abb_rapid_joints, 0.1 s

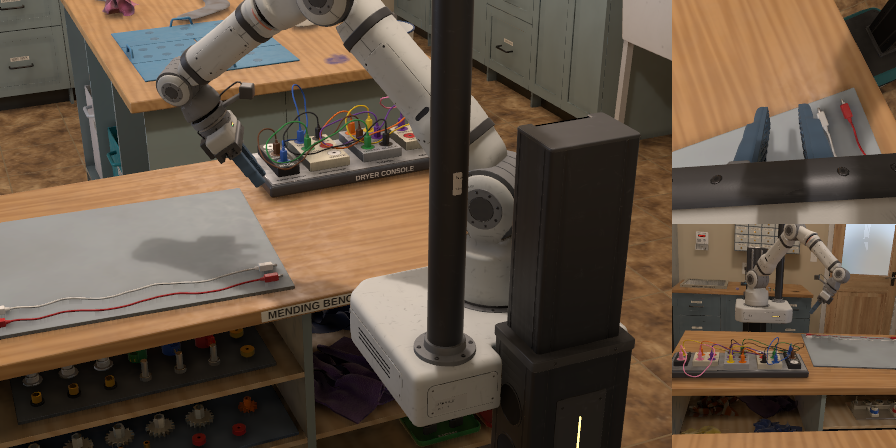R joints -39 39 88 -18 82 -26, 487 260 171, -17 -53 -83, -95 32 0, 26. Torso joints 544. Base. Camera -1238 728 937, 85 -30 -44, -35 -94 -2
MoveAbsJ [-39.0,39.0,88.2,-17.7,82.5,-25.5], vmax, fine, tool0;
g_MoveTo 26.2;
Set_torso [543.6];
Set_base [0.0,0.0,0.0];

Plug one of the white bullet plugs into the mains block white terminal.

MoveAbsJ [-45.7,45.4,84.9,-21.1,87.7,-23.8], vmax, fine, tool0;
